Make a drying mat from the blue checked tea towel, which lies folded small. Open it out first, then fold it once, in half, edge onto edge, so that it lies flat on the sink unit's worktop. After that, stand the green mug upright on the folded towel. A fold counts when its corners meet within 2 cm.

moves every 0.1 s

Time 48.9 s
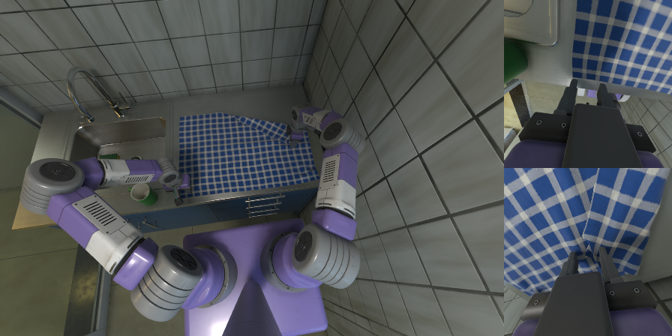C566 R551741394500600500508500600041e566638335 L429730325500600500599500514040e393615291

R503469490500504500500
R504468486500508500500
R504476485500513500500
R504486487500517500500
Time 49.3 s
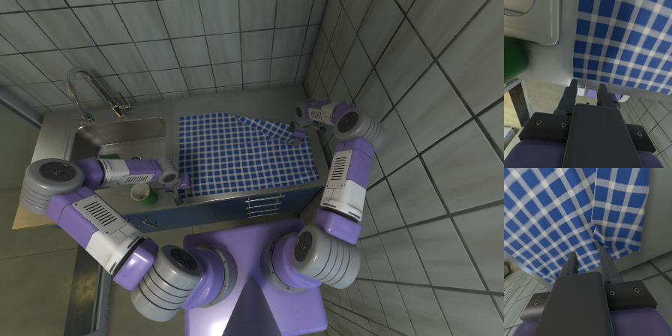C566 R553728388500600501523499597041e570622333 L428730326500600500599500515040e393615291

R504492488499518500500
R505494488499519500500
R505495488500519500500
R505495488500519500500
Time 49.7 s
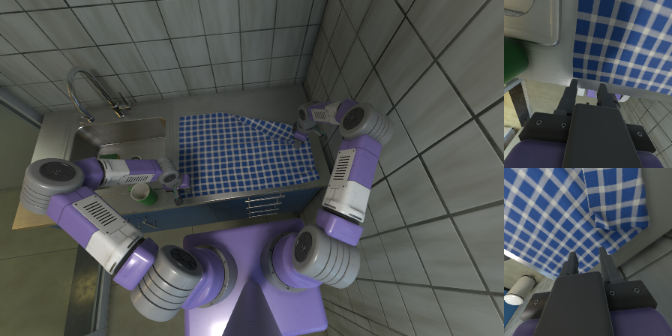C566 R555725383500600500550499586041e571615331 L428730326500600500599500515040e393615291

R505495487500519500500e505488495
R505496486500518500500
R507497485500518501500
R508498482499519500500
